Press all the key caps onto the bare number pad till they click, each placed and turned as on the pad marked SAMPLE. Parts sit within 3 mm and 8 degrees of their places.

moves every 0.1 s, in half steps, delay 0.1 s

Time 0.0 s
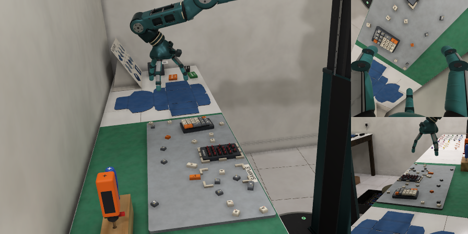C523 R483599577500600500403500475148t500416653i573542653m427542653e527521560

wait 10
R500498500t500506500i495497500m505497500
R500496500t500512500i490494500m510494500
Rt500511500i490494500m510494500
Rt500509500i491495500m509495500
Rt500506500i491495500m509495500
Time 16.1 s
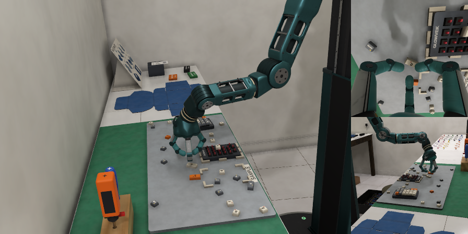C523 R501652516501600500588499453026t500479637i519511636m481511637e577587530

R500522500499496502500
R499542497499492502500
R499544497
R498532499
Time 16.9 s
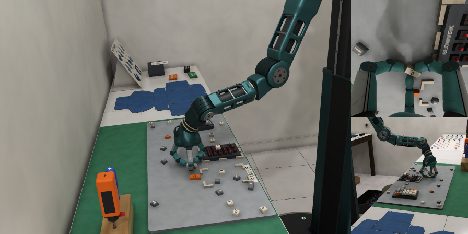C523 R500662515500600500590500456026t500479637i519511636m481511637e576586530

hold
Rt500505500i496498500m505497500
hold
Ri496498500
Rt500504500i499500500m501499499
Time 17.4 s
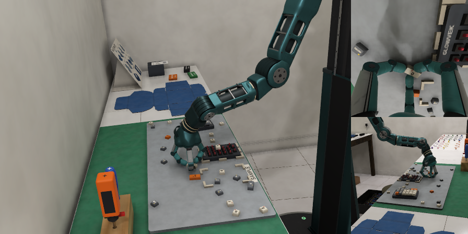C523 R500662515500600500590500456020t500483637i517510637m484509637e576586530

Rt500500499i498499499m503498498
Rt500502498i495497497m506497496
Rt500503497i492496495m508495495
Rt500504497m508495494
Rt500503498
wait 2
R504486501502506501500
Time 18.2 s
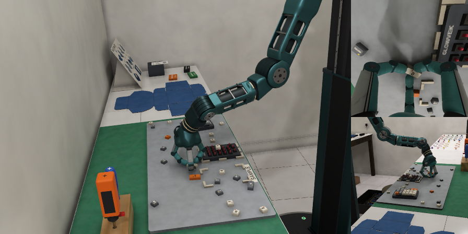C523 R501662515500600500590500456018t500484635i517510637m484509637e576586530

R511472504502512501500m509495494
R534458512500526500500
R558452522500540500500
R584456533500556500500
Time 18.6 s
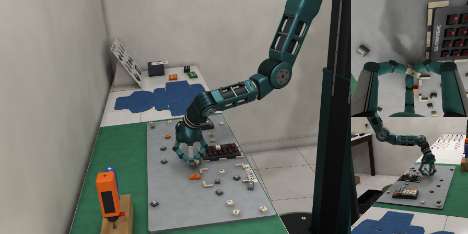C523 R503657516500600500585501448018t500485635i517510637m485509637e580588530

R601464539499566497500
R610476543499574497500i492495494
R608486542501576498500t500502499
R600496541501570498500
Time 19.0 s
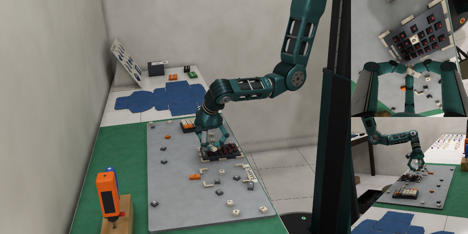C523 R523649524499600499554500416018t500485635i517510637m485509637e594592535

R586502534501560496500
R561508525501544496500m509496494
R537512515501528498500
R517512506501514498500
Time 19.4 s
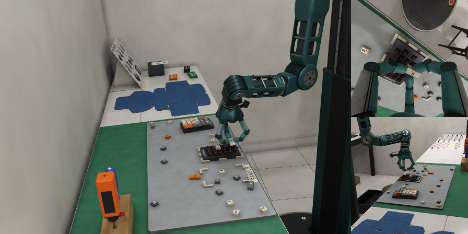C523 R540649531500600500514500401018t500485635i517510637m485509637e604594539

R508508503501506498500
Rm509496494
Rm509496494
Rm509496494
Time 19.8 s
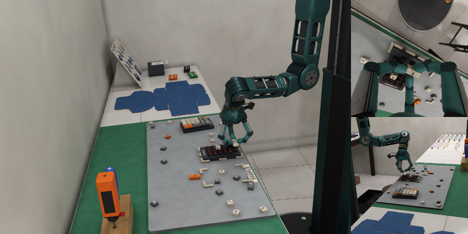C523 R543650532500600500508500400018t500485635i517510637m485509637e605594540

Rm509496494
Rm509496494
Ri491496494m509496494
Ri491496494m509496494
Ri491496494m509496494
R500502500i491496494m509496494
R498510499i491496494m509496494
R498520499500498500500i491496494m509496494
R500526500i491496494m509496494
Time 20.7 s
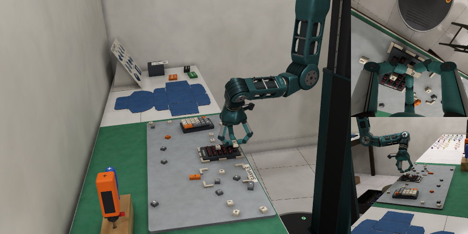C523 R543652532500600500508500400018t500485635i517510637m484509637e605594540

R500526500i491496494m509496494
R500518500i491496494m509496494
R500508500t500501500i493497496m507497496
Ri498499499m503499499
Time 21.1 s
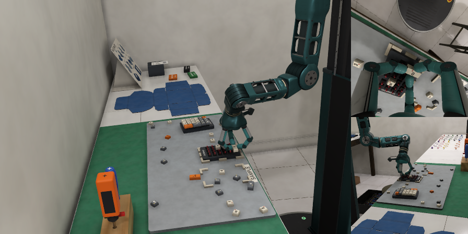C523 R543656532500600500509500400018t500485635i517510637m485509637e605594540

Rt500499500i501500500m499500500
Rt500498500i501501500m499501500
Rt500497500i502501500m498501500
Rt500497500m497502500
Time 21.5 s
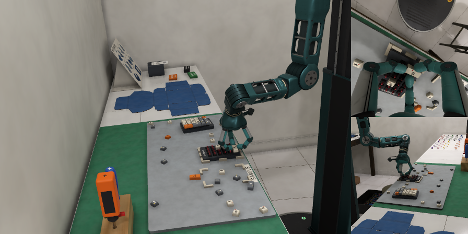C523 R543656532500600500509500400020t500483636i517510637m484509637e605594540

Ri500500499m498501499
Rt500498500
Rt500499501
R500492500t500499501
R501484498
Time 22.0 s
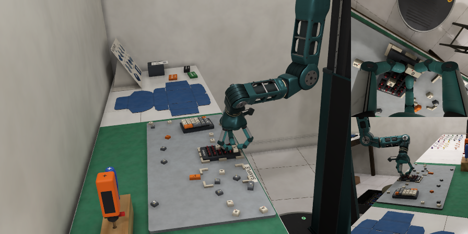C523 R543656532500600500509500400024t500480636i518510636m482510636e605594540

R501484490
R503490484
R500496487
hold
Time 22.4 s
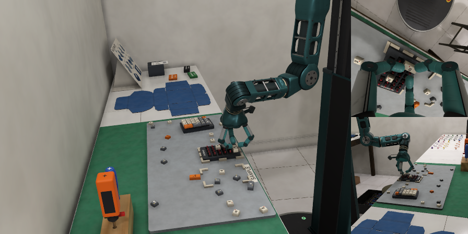C523 R543653530500600500509500400024t500480636i518510636m482510636e605594540

hold
hold
Rt500505500i496498500m504498500
hold
Rt500505500i496498500m504498500
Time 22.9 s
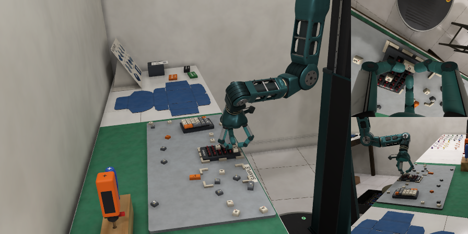C523 R543654530500600500509500400021t500482637i516509636m483510636e604594539

Rt500504500i496498500m504497500
Rt500504500i496498500m504498500
Rt500504500i496498500m504497500
Rt500500499i499499499m502499499
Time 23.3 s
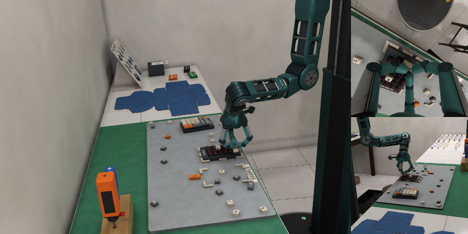C523 R543654530500600500509500400010t500488637i512507636m488507637e604594539

Rt500502498i496498497m504498497
Rt500500499i499500500m501500500
Rt500503499i497498499m503498499
Rt500504499i496498498m504498498
Rt500504498i495497496m506497496
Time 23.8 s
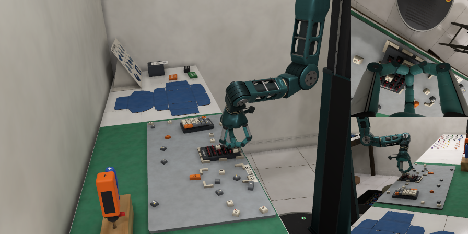C523 R543654530500600500509500400003t500490635i509505635m491505635e604594539

Rt500499501i501500501m499500501
R500502500t500498502i502501502
Rm498501502
R500504500
R500508500
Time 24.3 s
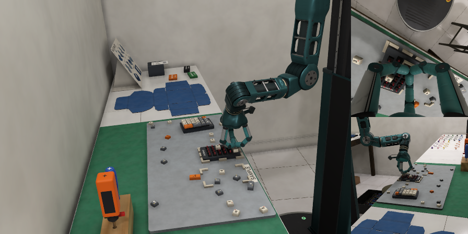C523 R543654530500600500509500400003t500490636i509505636m492505636e604594539

R500514500
R500514500
R500516500i500500501
R500518500
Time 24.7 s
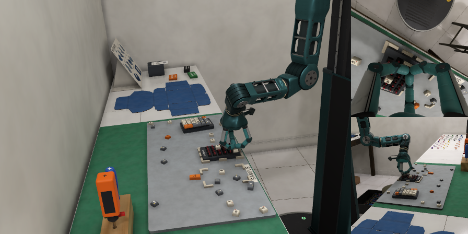C523 R543655530500600500509500400003t500490636i509505635m491505636e604594539

hold
Rt500501500i498499499m502499499
Rt500503499i495497498m505497498
Rt500504498i494497496m506497496
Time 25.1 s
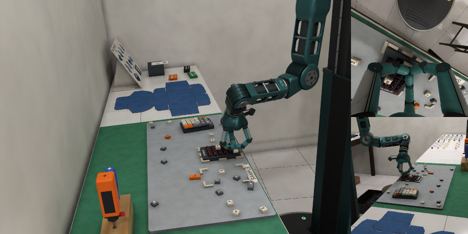C523 R543656530500600500509500400003t500490635i509505635m491505635e604594539

R498506506500502500500i496497498
R495492515501508498500m505497498
R483478532501518498500t500501500i498499499m503498499
R467468552500528500500t500495501i503502501m497502500
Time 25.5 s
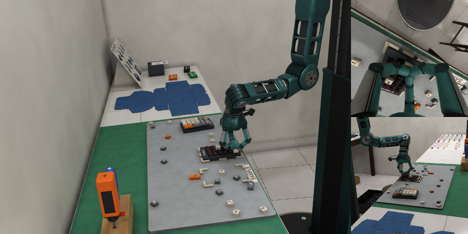C523 R542655531500600500506500400000t500492634i507504633m493504634e604594539

R455472573500538500500t500489503i509505503m491505502
R449480586500546500500t500488502i511506503m489506502
R448488588500548500500
R453498579502542501500
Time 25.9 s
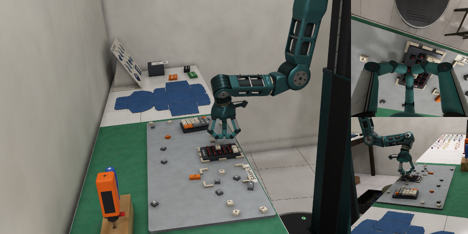C523 R534650544500600499481499402015t500483636i513508636m487508635e595593539

R464508562502532501500i502501500
R476514538502522501500
R486514521502512501500
hold
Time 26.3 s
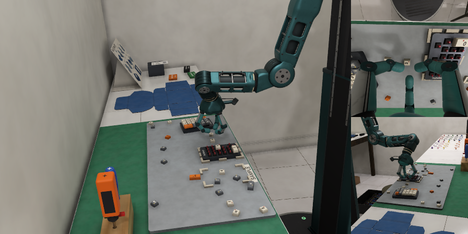C523 R526651558500600499458499409025t500479636i518510637m482510636e585590542

R499504502500502500500
hold
hold
hold
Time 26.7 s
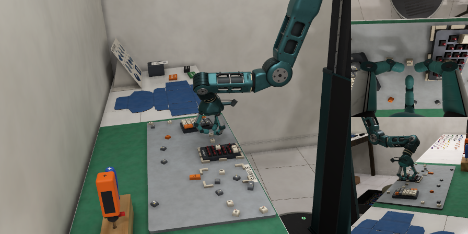C523 R525652559500600500455500411025t500479636i518510637m482510636e583590542

R501500498
hold
hold
R500500500
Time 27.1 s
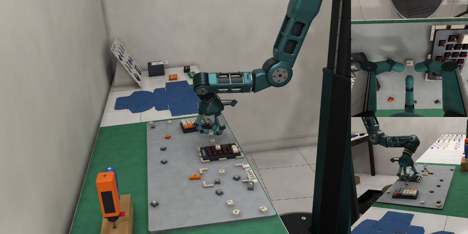C523 R525652559500600500455500411025t500479636i518510637m482510636e584590542

hold
R500512500
R500532500
R498542499500498500500
R498538499
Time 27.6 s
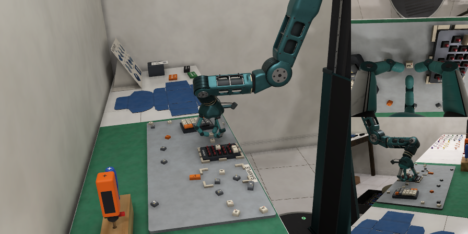C523 R526657559500600500455500410025t500479636i518510637m482510636e583590542

R500526500
R500516500
R500508500
hold
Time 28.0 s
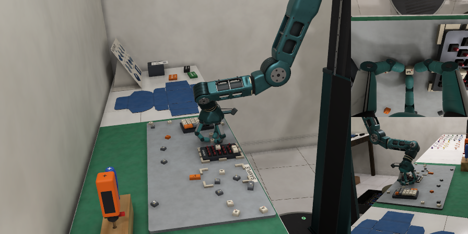C523 R525662559500600500456500410025t500479636i518510637m482510636e582589542

hold
Rt500503500i497499500m502499500
Rt500506500i496497500m504498500
hold
Rt500504500i495497500m504498500
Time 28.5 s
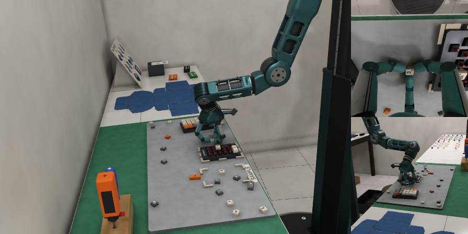C523 R525662558500600500456500410019t500483636i516509637m484509636e582589542

Rt500499500i500500499m504498500
Rt500501499i498499498m502499499
Rt500503497i495497496m504498496
Rm503498497
hold
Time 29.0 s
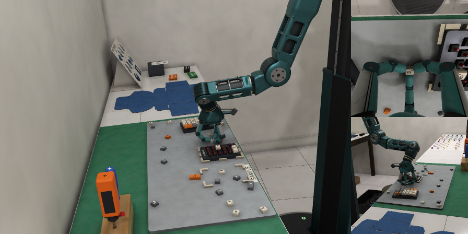C523 R525662558500600500456500410017t500483636i515509636m486508636e582589542

hold
R501488496502488501500
R506476489502472501500i494496497m504498498
R512466477500450500500
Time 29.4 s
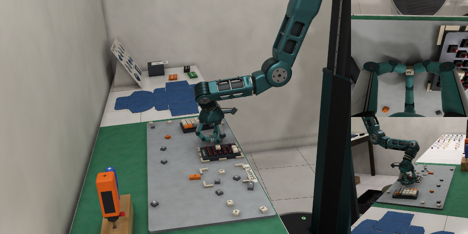C523 R525660558500600500461500408017t500483636i515509637m486508636e583590542

R521462465498428499500i494496496m504497497
R527464454500410500500t500504498i494496496
R530468449500398500500t500505497i493495495m505497496
R531474447500392500500i493495495
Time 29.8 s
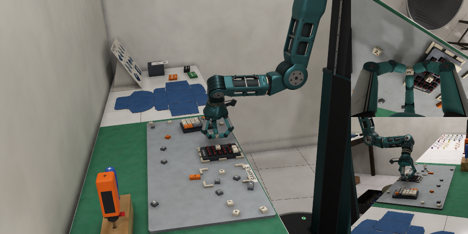C523 R530653550500600500514500401017t500483636i515509637m486508636e596593541

R528480449500392500500i493495495m506496496
R527488454500404500500i493495495
R522496461500420500500i493495495
R516504472499440502500
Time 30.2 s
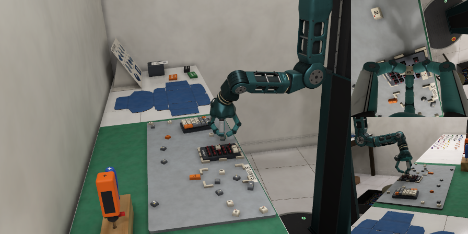C523 R536649540500600501576500435017t500483636i515509637m486508636e612594542

R510508484497460501500
R505508493498478499500i493495495m505496497
R501504498t500503498i495496496m503498498
Ri495496496
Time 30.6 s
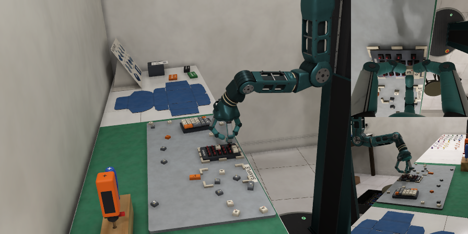C523 R537650537500600501590500457017t500483636i515509637m486508636e618594544

R502502501498500499500i495496496
Ri495495496m503497498
Rt500504498i495495496
Ri495495496m504497498
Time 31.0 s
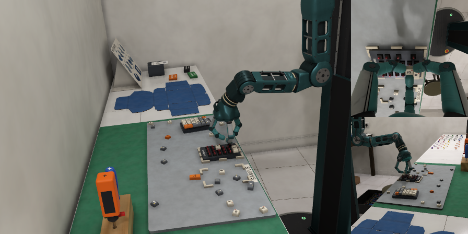C523 R538650537500600500591500458017t500483636i515509637m486508636e618594544

Ri495495496
Ri494495495m504497497
Rt500504497i494495495m504497497
R500502500i494495495m504497497
R501510498500502500500i494494495m504497497
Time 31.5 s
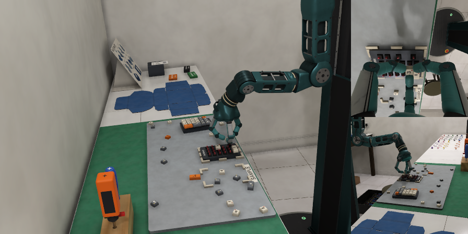C523 R538650537500600500591500457017t500483637i515509637m486508636e618594544

R501520498i494494495m504497496
R500526500502502501500i494494495m505496496
R500526500t500505497i494494495m505496497
R500518500i494494495m505496497
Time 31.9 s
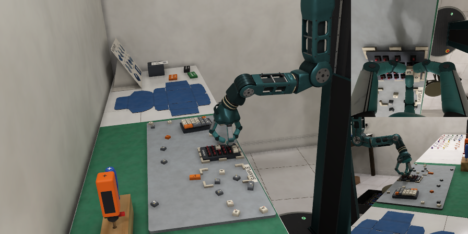C523 R538654537500600500590500456017t500483636i515509637m486508636e618594544

R500508500t500504498i495495496m504497498
Rt500501499i498498499m501499499
Rt500499500i501500500m499500500
Rt500498500i501501500m499501500
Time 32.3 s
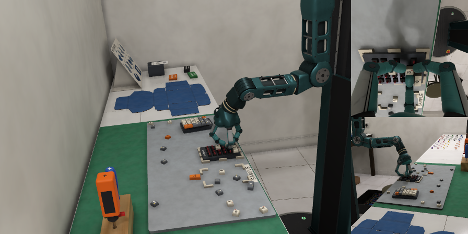C523 R538656537500600501590500456017t500483636i515509637m486508636e618594544

Rt500498500i502501500m498501500
Rt500498500
hold
R500492500
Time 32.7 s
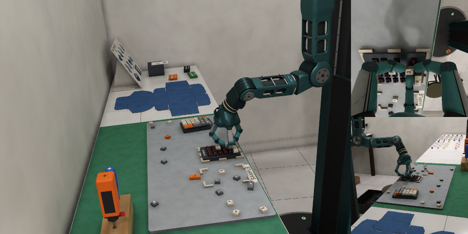C523 R538656537500600501590500456020t500481636i516509637m485509636e618594544

R500484500
R499484497
R501492496
R499496497
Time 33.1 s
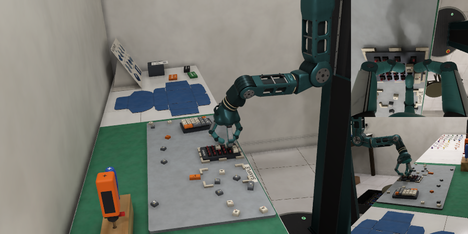C523 R538654537500600501590500456021t500480636i517510637m484509636e618594544

Rm499500500
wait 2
Rt500505500i495497499m504498500
hold
R501502498t500505500m504498500
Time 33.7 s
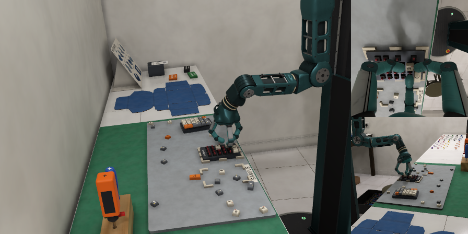C523 R537653536500600501590500456020t500481636i516509637m484509636e617594544

Rt500504500i496497500m504498500
R500504500t500504500m504498500
R500506500t500500499i499500500m501499500
R500510500t500502498i496498497m504498497
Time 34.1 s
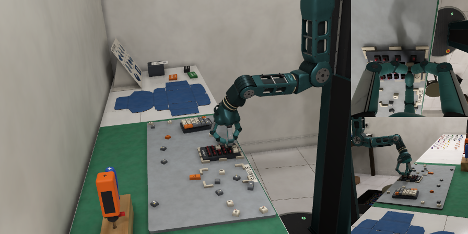C523 R538654536500600501590500456008t500488636i510506636m489506637e617594544

R500514500t500500499i499500500m501500500
R500514500t500502499i497498498m503498498
R502516501498500499500t500503499i496497498m504498498
Rt500504499i495497497m505497497
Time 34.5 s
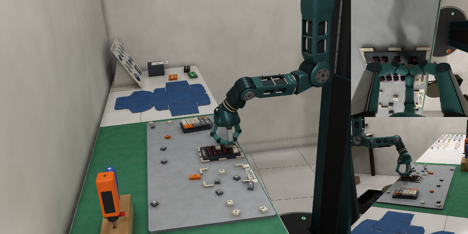C523 R537656536500600500590501456004t500489635i508505634m491505635e617594544

hold
Ri497498499
hold
R503510499501502498500
